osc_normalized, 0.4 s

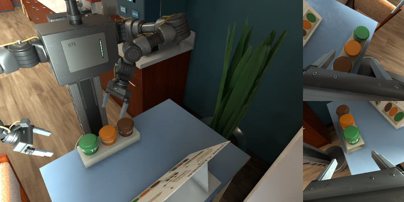R 398 -318 186, 11 66 -74, 99 -16 0, 105. L 411 -21 227, 15 -49 -86, -96 -29 0, 105. Base. Camera 1032 -263 819, -61 46 -64, 59 81 2

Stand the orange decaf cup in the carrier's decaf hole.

done
